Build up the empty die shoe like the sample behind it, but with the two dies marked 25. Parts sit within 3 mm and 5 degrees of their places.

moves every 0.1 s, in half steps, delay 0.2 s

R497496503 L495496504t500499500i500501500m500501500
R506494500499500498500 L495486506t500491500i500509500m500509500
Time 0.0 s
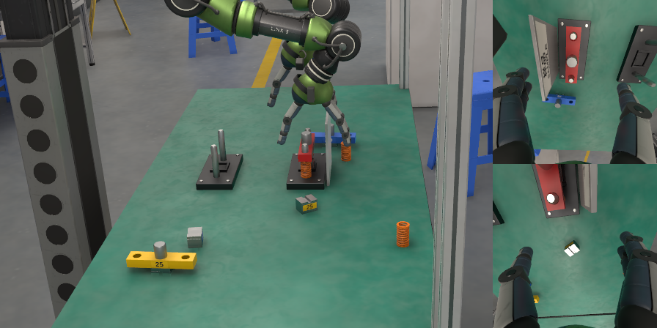C523 R526656649500600500599500484126t500425646i512574647m488574647e463569660 L522645683500600500401500517126t500575645i512426647m488426647e477555730

R520490498499500496500 L495472506t500488500i500512500m500512500
R542474495498500486500 L495472506498492492500t500489500i500511500m500511500
R563452493495500472500 L496484508495478483500t500489500i500511500m500511500
R565438492494500460500 L488498521492462475500t500489500i500511500m500511500
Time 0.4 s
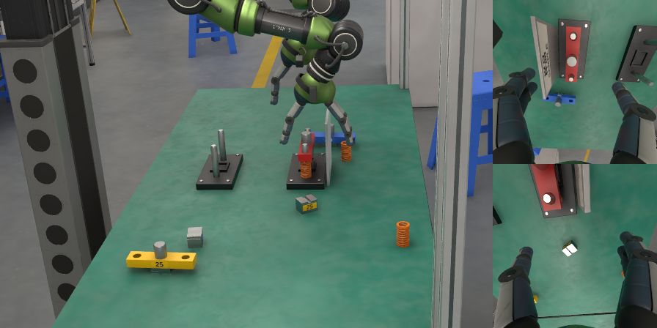C523 R528655648501600500599499484126t500425646i512574647m488574647e464568659 L522643683500600500401500516112t500565646i512436647m488436647e476557731

R549436495492500454500 L481502541490450474500t500489500i500511500m500511500
R523440499493500458500 L480498563490440480500t500489500i500511500m500511500
R503446501494500468500 L490492581489430491500t500489500i500511500m500511500
R495458504496500480500 L506488586490424501500t500489500i500511500m500511500
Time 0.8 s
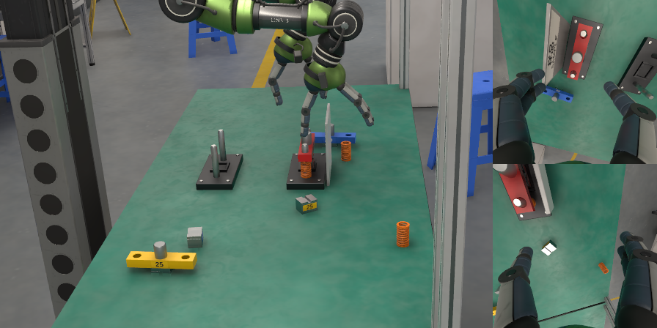C523 R539646647522597496596477484126t500425646i512574647m488574647e460572660 L521642686513599498401513495086t500552646i512449647m488449647e465573741

L522486585492420509500t500499500i500501500m500501500
L535484579493420513500t500490498i500508499m500508499
R500498500 L542482573494420514500t500496500i500504500m500504500
L545480570496420514500t500489499i500509499m500509499
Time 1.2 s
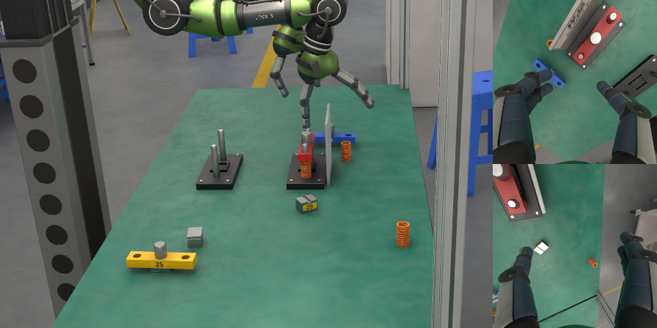C523 R539639647533594494593466485126t500425646i512574647m488574647e451579662 L522640700514599499413512452068t500543646i512458647m488458647e456584754

L544478568495420512500t500478495i500519497m500519497
L544478568497418509500t500501500i500499500m500499500
L546478567496418508500i500495501m500495501
L546480567498418507500
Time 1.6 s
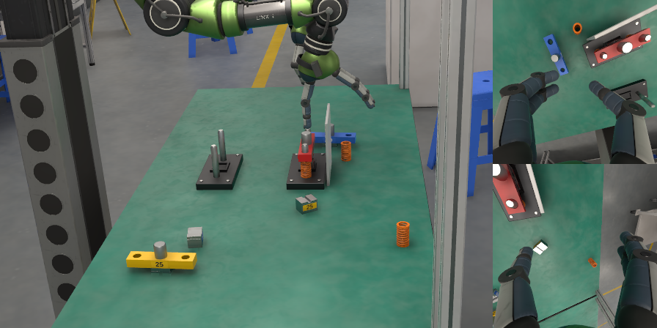C523 R539640647533594494593466485126t500425646i512574647m488574647e451579662 L530637712506600501443504418036t500526643i512472645m488472645e457585760

L547480565497420505500
L541482558497428505500
L533484546499442503500i500499500m500499500
L520488531498462501500
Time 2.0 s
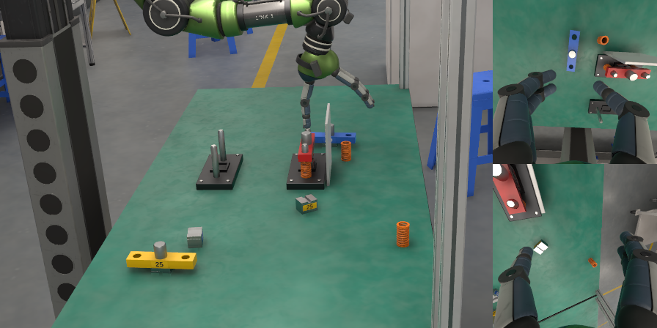C523 R539640647533594494593466485126t500425646i512574647m488574647e451579662 L539633724501600501492501400056t500537645i512464647m488464647e457586767

L509492516500480500500
L502496508
hold
hold
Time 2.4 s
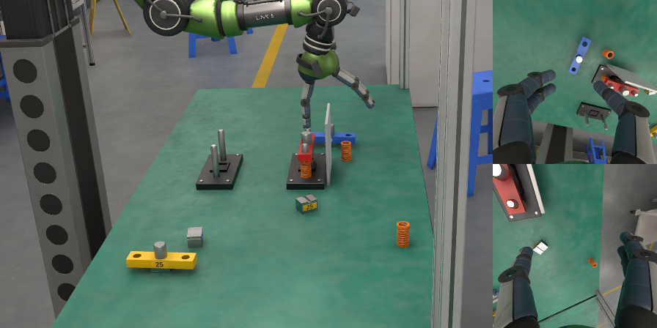C523 R539640647533594494593466485126t500425646i512574647m488574647e451579662 L542632728500600500509500400057t500537645i512463647m488463647e457586768

hold
hold
hold
L496498501
hold
L496498501
L496498501
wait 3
B502495500
B507484500
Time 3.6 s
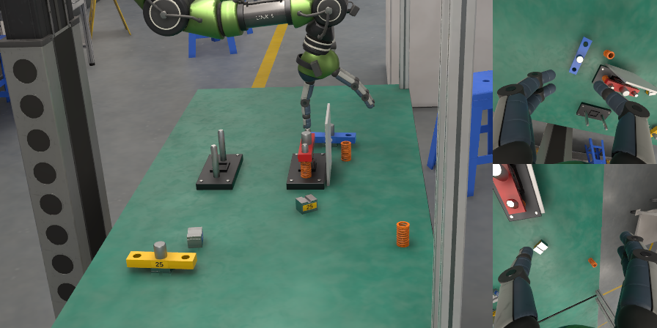C523 R539640647533594494593466485126t500425646i512574647m488574647e451579662 L542632728500600500509500400057t500538645i512463647m488463647e457586768

B512470500
R501502489502500499500 B517458500
R500504485 B519453499
B519454499
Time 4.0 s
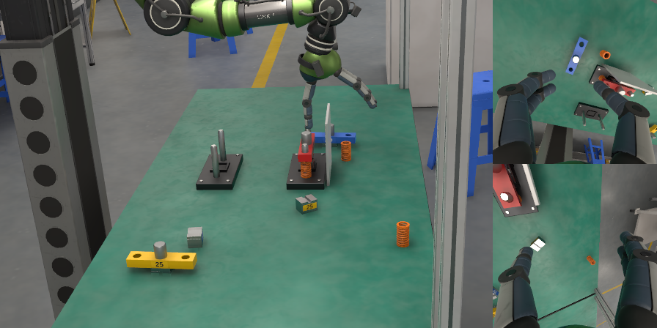C523 R541639642534594493593466485126t500425646i512574647m488574647e453579655 L543632723500600500510500400057t500537645i512463647m488463647e459586761

B516461500
B511474500
B504489500
hold
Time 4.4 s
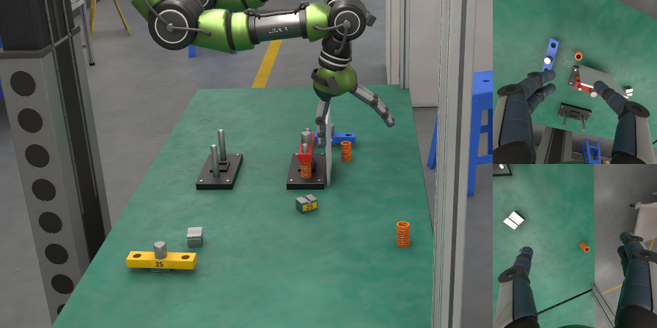C523 R546640617534594495593466484126t500425646i512574647m488574647e457580634 L549632698500600501509501400057t500538645i512463647m488463647e463586740

hold
hold
hold
hold
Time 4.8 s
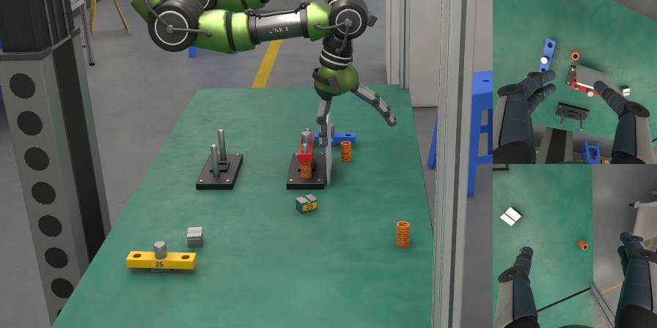C523 R546639618534594494593466485126t500425646i512574647m488574647e457580632 L548632699500600500509500400057t500538645i512463647m488463647e463587738

hold
hold
hold
hold
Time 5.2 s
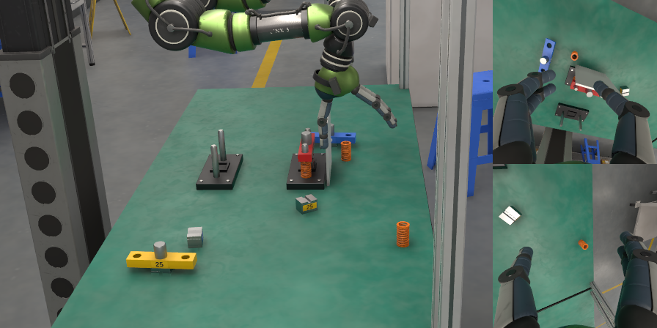C523 R546640616534594495593466484126t500425646i512574647m488574647e458579631 L549632697500600501509501400057t500538645i512463647m488463647e464586738

hold
hold
hold
hold
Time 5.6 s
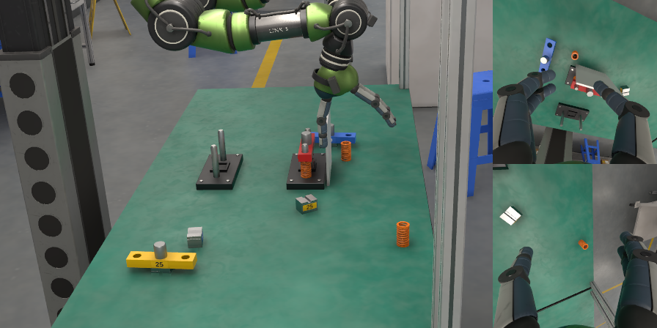C523 R546639617534594494593466484126t500425646i512574647m488574647e458580631 L548632698500600500509500400057t500538645i512463647m488463647e464586738

R498506501e504504499 L498506501e504506499
R496516501e504516499 L496516501e504518499
R496532501e504532499 L496532501e504534499
R496546501e504544499 L496548501e504544499
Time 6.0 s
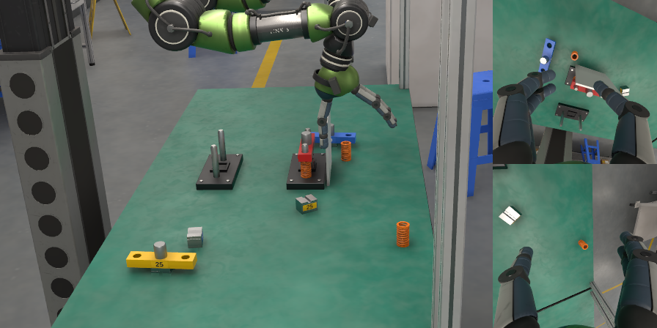C523 R546640616534594494593466484126t500425646i512574647m488574647e458580631 L549632697500600500509500400057t500538645i512463647m488463647e464587738

R498560501e506548498 L498562501e504550499
R498564501e506550498 L498564501e504552499
R498560501e504550499 L498558501e504552499
R498554501e504550499 L498552501e504552499
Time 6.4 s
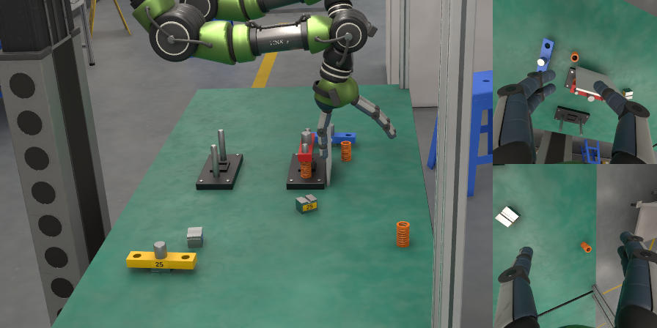C523 R546647616534594494593466484126t500425646i512574647m488574647e458586631 L548640697500600500509500400057t500538645i512463647m488463647e464593738

R496550501e504550499 L498550501e504552499
R496550501e504550499 L498552501e504552499
R498550501e504550499 L498552501e504552499
R498552501e506550498 L498552501e504552499
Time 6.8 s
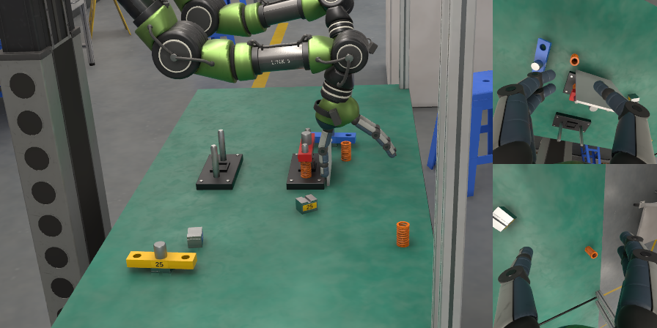C523 R546657616534594494593466484126t500425646i512574647m488574647e458595631 L548650697500600500509500400057t500538645i512463647m488463647e463602738

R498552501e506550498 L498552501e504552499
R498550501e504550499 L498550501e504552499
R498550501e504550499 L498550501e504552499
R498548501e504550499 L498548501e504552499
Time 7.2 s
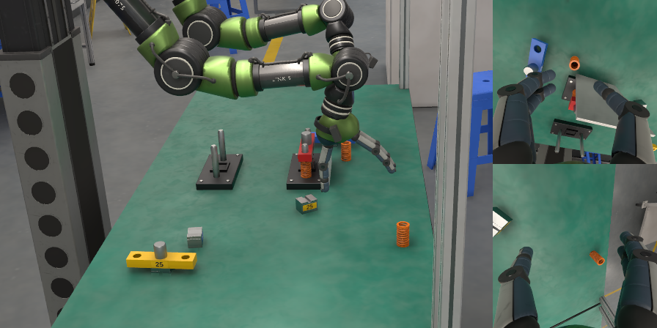C523 R546666616534594494593466484126t500425646i512574647m488574647e458604631 L548659697500600500509500400057t500538645i512463647m488463647e463611738

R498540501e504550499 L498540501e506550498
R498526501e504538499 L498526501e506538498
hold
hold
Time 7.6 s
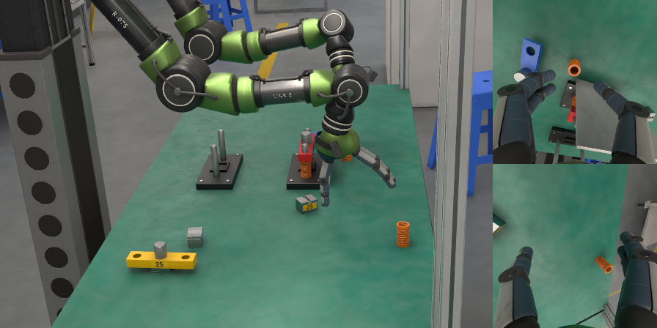C523 R546674616534594494593466484126t500425646i512574647m488574647e458613631 L548667697500600500509500400057t500538645i512463647m488463647e464620738

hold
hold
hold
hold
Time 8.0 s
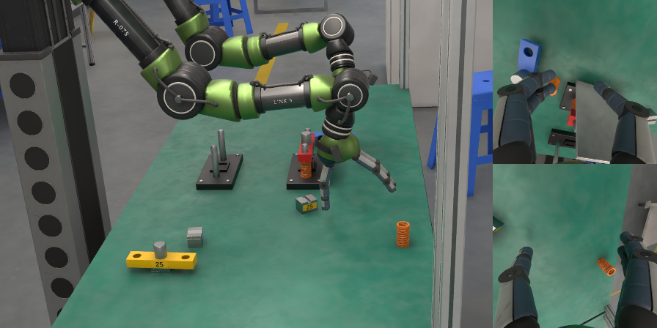C523 R546676616534594494593466484126t500425646i512574647m488574647e458616631 L548668697500600500509500400057t500538645i512463647m488463647e464623738

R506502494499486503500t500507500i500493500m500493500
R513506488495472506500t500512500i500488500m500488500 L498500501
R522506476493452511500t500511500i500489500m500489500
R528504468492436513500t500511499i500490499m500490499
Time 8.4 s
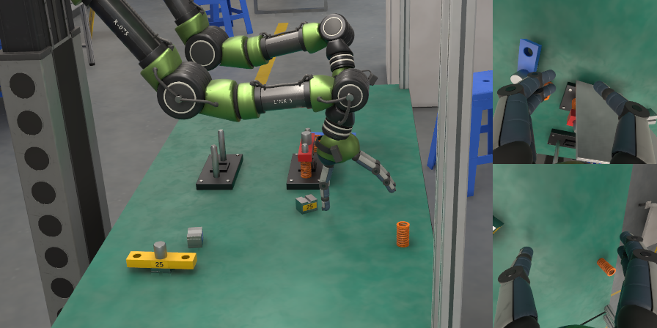C523 R546676616534594495593466486126t500427646i512572647m488572647e458616631 L548669697500600500509500400057t500538645i512463647m488463647e464623738

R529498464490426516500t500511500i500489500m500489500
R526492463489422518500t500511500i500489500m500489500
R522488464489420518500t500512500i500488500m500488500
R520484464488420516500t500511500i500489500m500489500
